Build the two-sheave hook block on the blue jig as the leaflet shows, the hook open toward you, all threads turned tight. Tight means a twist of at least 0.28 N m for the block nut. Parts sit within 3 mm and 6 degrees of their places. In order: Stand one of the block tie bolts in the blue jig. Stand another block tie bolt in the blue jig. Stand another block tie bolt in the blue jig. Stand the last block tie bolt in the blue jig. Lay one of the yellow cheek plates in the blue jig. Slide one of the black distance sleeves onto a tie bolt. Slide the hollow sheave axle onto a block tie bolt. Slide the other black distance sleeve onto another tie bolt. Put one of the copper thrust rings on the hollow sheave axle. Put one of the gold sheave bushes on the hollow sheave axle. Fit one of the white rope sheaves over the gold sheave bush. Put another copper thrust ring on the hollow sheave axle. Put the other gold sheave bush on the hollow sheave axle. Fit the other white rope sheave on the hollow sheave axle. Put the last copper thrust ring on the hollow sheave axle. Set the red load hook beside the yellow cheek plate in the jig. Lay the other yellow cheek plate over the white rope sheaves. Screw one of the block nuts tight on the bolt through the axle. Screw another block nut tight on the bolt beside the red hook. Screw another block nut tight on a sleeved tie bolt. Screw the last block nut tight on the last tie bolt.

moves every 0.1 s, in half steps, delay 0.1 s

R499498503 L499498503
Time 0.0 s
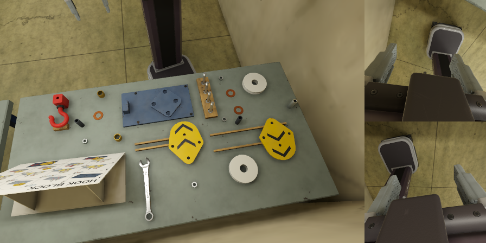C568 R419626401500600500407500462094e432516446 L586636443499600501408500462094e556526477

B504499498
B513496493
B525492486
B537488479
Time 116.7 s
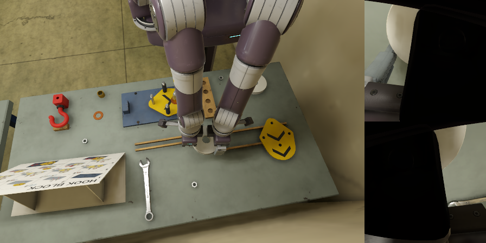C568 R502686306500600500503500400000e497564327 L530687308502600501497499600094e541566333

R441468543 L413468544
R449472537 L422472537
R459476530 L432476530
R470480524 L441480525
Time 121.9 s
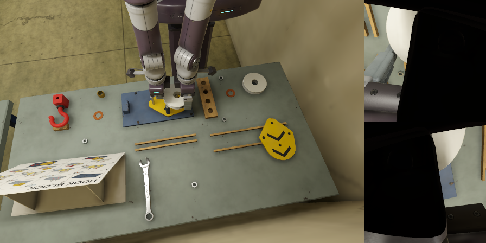C568 R476678347499600501503501400000e475552360 L504679350502600501496499600094e520558373

B496500500
B494500500
B493500500
B491500500
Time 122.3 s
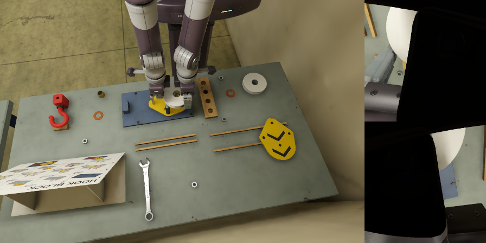C568 R475678349499600501503501400000e475552361 L504679351502600501496499600094e520558374

B490499500
B490499500
B491500500
B491500500
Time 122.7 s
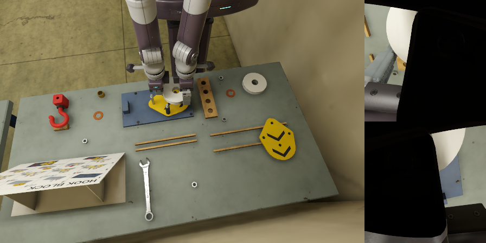C568 R474678353499600501503501400000e474552366 L503679356502600501496499600094e519558379

B492500500
B493500500
B495500500
hold
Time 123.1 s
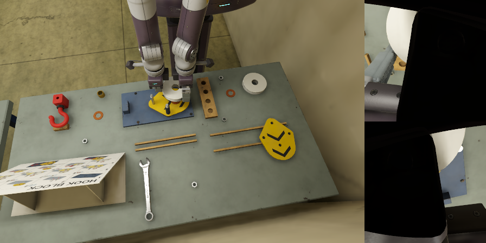C568 R474678356499600501503501400000e474552368 L502679359502600501496499600094e518558381

hold
hold
R514496497
hold
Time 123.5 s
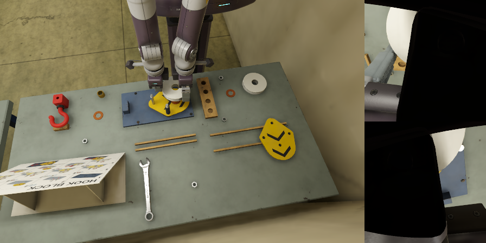C568 R474678356499600501503501400000e474552369 L502679358502600501496499600094e518558382

hold
hold
hold
hold
R512512496e506512481 L484510495e497500504
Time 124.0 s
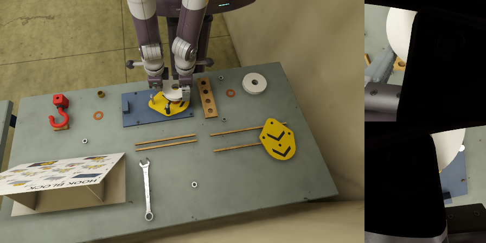C568 R474678356499600501503501400000e474552369 L502679359502600501496499600094e518558382

R512530496e504528478 L482528496e496512497
R512544496e505544488 L482542496e491518496
R512548496 L482548496
R512542496e505544502 L482544496e490528494
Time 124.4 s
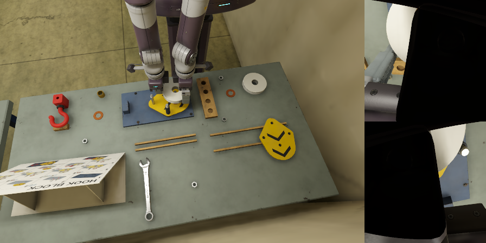C568 R474686356500600501503501400000e474561365 L502686359502600501496499600094e516566380

R512532496 L482534496
R513518498 L482520496
R513508498 L483510497
R512504496e506508512 L482504496e494506501
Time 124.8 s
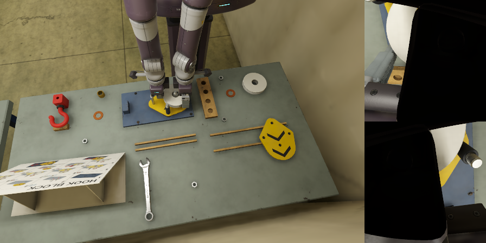C568 R474693356500600501503501400000e474567364 L502693359502600501496499600094e515571378

R512502496 L482502496
L482500496
hold
L484496495498502505500
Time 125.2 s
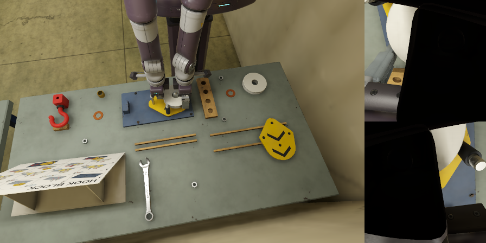C568 R474694356500600501503501400000e473568365 L502695359502600501496499600094e515572378

hold
hold
R512506496e506510512 L485506496e495500503
R512516496e506522512 L485518496e496508500
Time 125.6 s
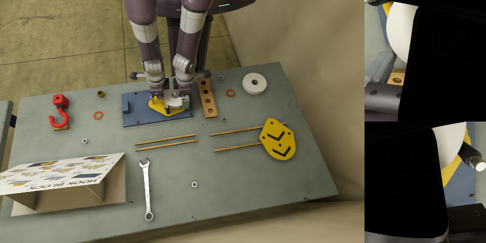C568 R474694356500600501503501400000e473568365 L502695359502600501496499600094e515572378

R514518497 L485520496e493522499
R513514495 L485514496
L485506496
hold
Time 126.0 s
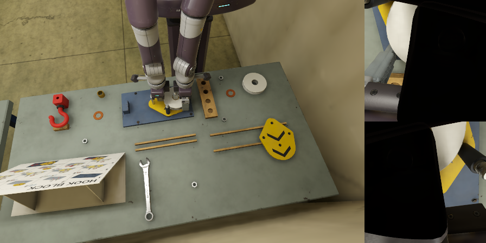C568 R474699356500600501503501400000e473572365 L502699359502600501496499600094e515576377

hold
R503494496 L494494496
R494492496 L503492496
R495480498 L506478499
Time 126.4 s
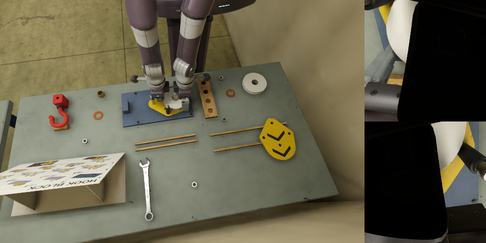C568 R473698356500600500503500400000e473572366 L502699358501600500497500600094e515576377

R496464502 L505460502
R499444503 L504440503
R501430502e496436515 L502428504e506466504
R501432502e498438514 L502430504e505466506
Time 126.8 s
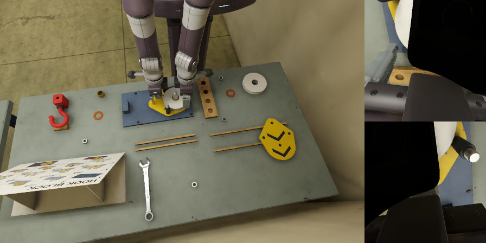C568 R472688355500600500503500400000e472562369 L502688358500600500497500600094e517565379

R502444504 L504440503
R501460502 L503456501
R503474501 L501472502
R501486502 L501486502
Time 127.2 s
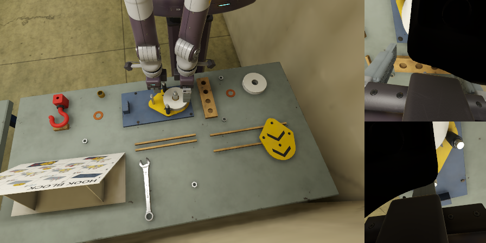C568 R472679355500600500503500400000e472554372 L503679358500600500497500600094e519558381

hold
hold
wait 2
R504498503
R505498502 L501498502
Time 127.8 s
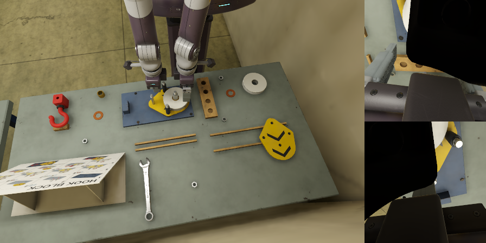C568 R472678355500600500503500400000e472553372 L503678358500600500497500600094e519557381

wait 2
R502498504
hold
R499496503500502500540 L504498504
R488490499500510500540 L518496509500492500500
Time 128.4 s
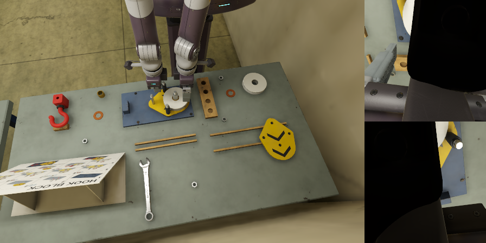C568 R473678356500600500503500400000e472553372 L503678358500600500497500600094e519557381

R476484497500518500540 L536496513500484500500
R463492494500530500529 L559494519498472501500
R451504491500540500500 L582494528500462500500
R440514488500546500500 L593494534500458500500
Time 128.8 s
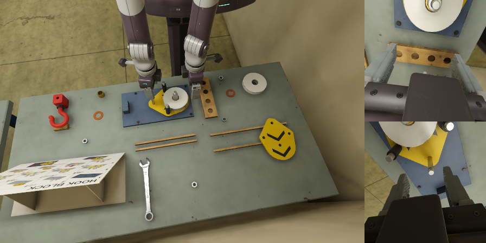C568 R466677354501600500486501401060e468552373 L512677361500600500482500598094e523554381

R430520486501552502500 L599494535500456500500
R421524486499558503500 L595494533500456500500
R419526485499562503500 L587494530502460499500
R411528484499568503500 L591494533502460499500
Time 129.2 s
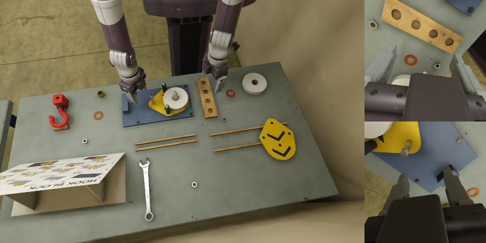C568 R451681351501600500449501414060e457556370 L531676368500600500452500588094e534550378

R402532483501574502500 L597494536500456500500
R398532480499576503500 L602494538500454500500
R401532481499574503500 L602494538500454500500
R409528483499568503500 L604494537500452500500
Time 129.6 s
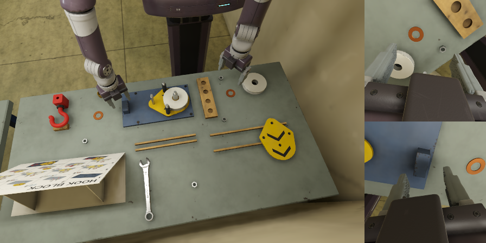C568 R430688347501600500412501452060e442564369 L551675374499600500427500568094e549548376

R421524486501560502500 L604494537502452499500
R438518489499548503500 L604494537501454497500
R453514492499536503500 L604494537501454497500
R463510494499528503500 L606494536501452497500
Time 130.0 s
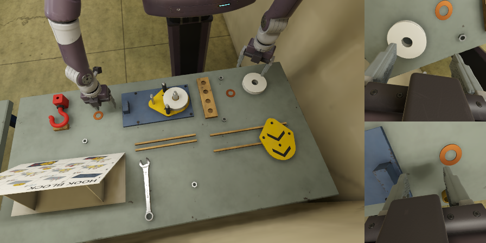C568 R415694343501600500400501491060e432573369 L572674382499600500408499539094e571547377

R470508495501522502500 L603494535501452497500
R470510495501522502500 L601494536501454497500
R471510497499522503500 L593494534501460497500
R474510497498520501500 L580494529501464497500
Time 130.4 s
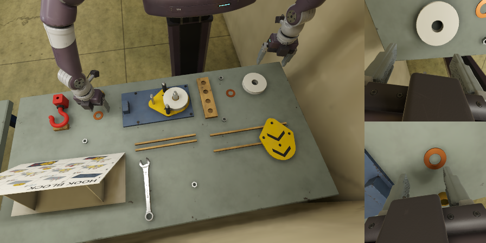C568 R407696342501600501401500510060e427578369 L595672390499600500400499503094e597545389

R479508497498516501500 L565496523502470499500
R486506498500510500500 L550496515501478497500
L535498511499484498500
L520498508
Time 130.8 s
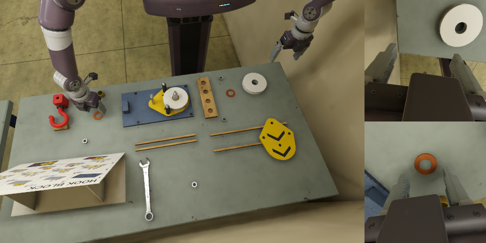C568 R404698341501600500402501518060e425581369 L606672394500600500401500485094e605545395

Le475504531
Le468504525
Le468504525
hold
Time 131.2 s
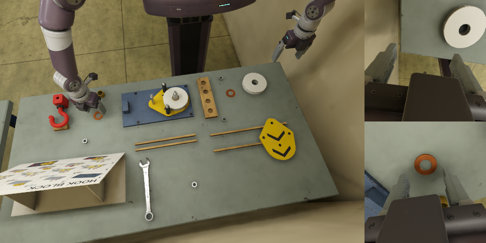C568 R404698341501600500402501518060e425580369 L607672394500600500401500484094e605544396

hold
R501500502
R500508500
R498516496
R496522493
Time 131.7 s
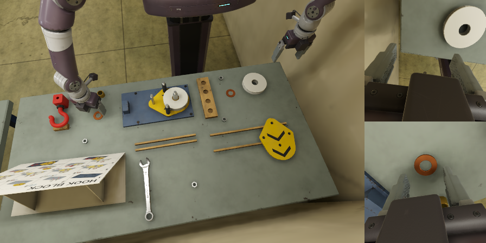C568 R404699341501600500402501518060e425581369 L607672394500600500401500484094e605544396

R496526493
R498522496
R500516500 L501500502
R501510502
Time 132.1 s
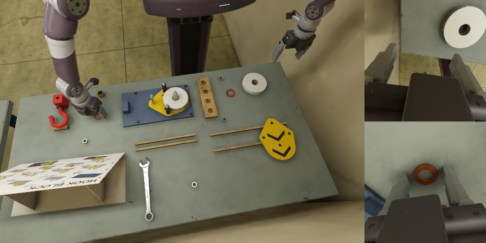C568 R403704339501600501402501518060e425587368 L607672394500600500401500484094e605544396

R501506502
hold
hold
hold
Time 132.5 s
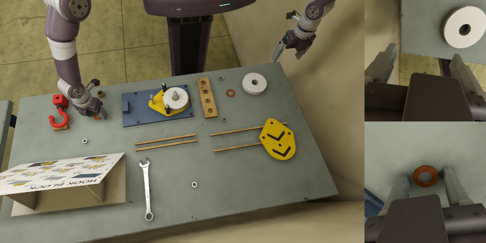C568 R403705339500600500402500518060e425588368 L607672394500600499401500484094e605545396

R499500503
R499498503
hold
hold
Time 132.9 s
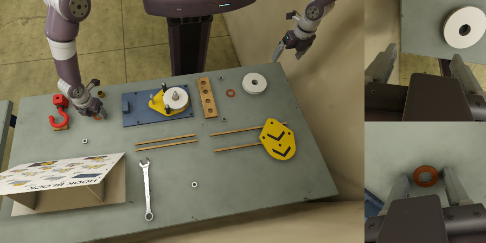C568 R403705339500600500402500518060e425588368 L607672394500600500401500484094e605545396

R501498502 L501498502500498500500
R501498502500500500460 L501498502
R501498502500500500460
R501498502500500500460
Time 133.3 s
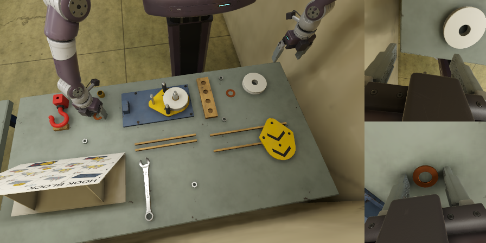C568 R403705339501600500402500518043e425588368 L607672394500600500401500483094e605545396

R501498502500500500490
R501498502500500500490
R501498502498500501490
hold
R501498502500500500500
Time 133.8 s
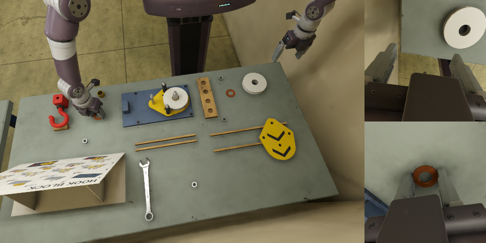C568 R403705339500600500402500518042e425588368 L607672394500600500401500483094e605545396

hold
hold
hold
R499480503
R501460502
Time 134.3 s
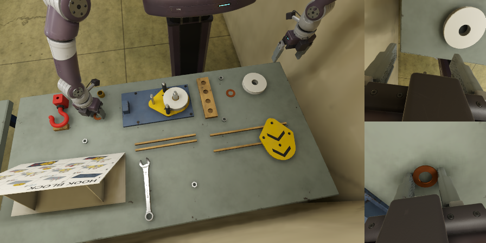C568 R403705339500600500402500518042e425587368 L607672394500600500401500483094e605545396

R505434502
R515418504
R541422511502498499500
R569436517502496499500
